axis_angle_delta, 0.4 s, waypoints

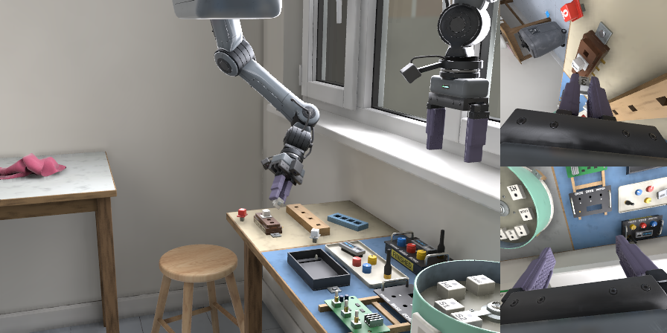R 293 -419 325, 0 0 -100, 0 100 0, 94. L 192 172 68, -51 -58 -64, 74 10 -67, 17. Base. Camera -331 -1217 534, 29 92 -25, 95 -30 0

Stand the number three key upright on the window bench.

right position: 0.0 0.0 0.0
left position: -0.8 -5.2 0.1; rotation: 0.39 0.64 0.67 42.4; gripper: 0.7
base: 0.0 0.0 0.0
